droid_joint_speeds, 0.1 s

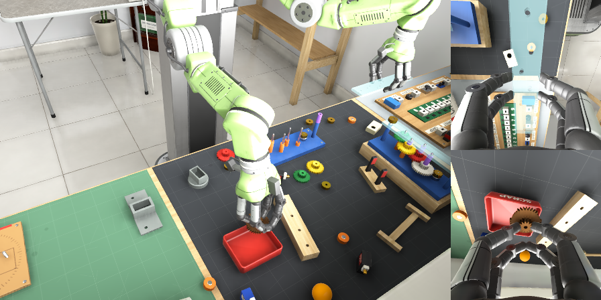R joints 5 15 31 52 36 -97 -80, 650 -215 81, 29 9 -95, -25 97 2, 13, tips 19 -15 146, 18 15 146, -18 6 143, -18 -6 143. L joints 30 -14 59 68 61 -149 30, 427 396 148, 0 0 -100, -100 1 0, 38, tips 19 27 146, 18 -27 146, -18 -27 145, -18 27 145. Torso joints 735. Base. Camera 952 -526 688, -61 39 -69, 50 87 6

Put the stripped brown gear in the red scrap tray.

[0.06, 0.26, -0.13, -0.26, -0.24, 0.20, 0.50, 1.00, 0.000, 0.000, 0.000, 0.000, 0.000, 0.000, 0.000, 0.000, 0.000, 0.000, 0.000, 0.000, 0.00, -0.01, 0.00, 0.00, 0.00, 0.00, 0.00, 0.82, 0.000, 0.000, 0.000, 0.000, 0.000, 0.000, 0.000, 0.000, 0.000, 0.000, 0.000, 0.000, 0.000, 0.000, 0.000, 0.00]
